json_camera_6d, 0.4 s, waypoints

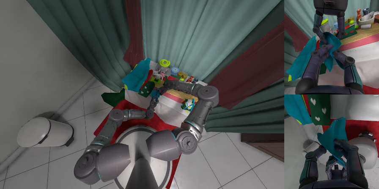R 127 -14 776, -48 32 82, 76 61 20, 7, tips 0 -9 96, 8 10 97, -8 10 97. L 114 20 757, 41 -70 59, 76 62 21, 0, tips 0 4 96, 8 -2 97, -8 -2 97. Camera 824, 0 -47 -88
{"right": {"position": [0.127, -0.014, 0.776], "rotation": [0.435, -0.723, 0.537, 0.764, 0.612, 0.205], "gripper": 0.007, "thumb": [0.000, -0.009, 0.096], "index": [0.008, 0.010, 0.097], "middle": [-0.008, 0.010, 0.097]}, "left": {"position": [0.114, 0.020, 0.757], "rotation": [0.505, -0.361, -0.784, 0.760, 0.616, 0.206], "gripper": 0.000, "thumb": [0.000, 0.004, 0.096], "index": [0.008, -0.002, 0.097], "middle": [-0.008, -0.002, 0.097]}}

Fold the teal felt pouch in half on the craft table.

{"right": {"position": [0.126, -0.015, 0.777], "rotation": [0.435, -0.723, 0.537, 0.764, 0.612, 0.205], "gripper": 0.000, "thumb": [0.000, 0.000, 0.096], "index": [0.008, 0.000, 0.097], "middle": [-0.008, 0.000, 0.097]}, "left": {"position": [0.114, 0.021, 0.757], "rotation": [0.505, -0.361, -0.784, 0.760, 0.617, 0.205], "gripper": 0.000, "thumb": [0.000, -0.029, 0.061], "index": [0.008, 0.028, 0.072], "middle": [-0.008, 0.028, 0.071]}}
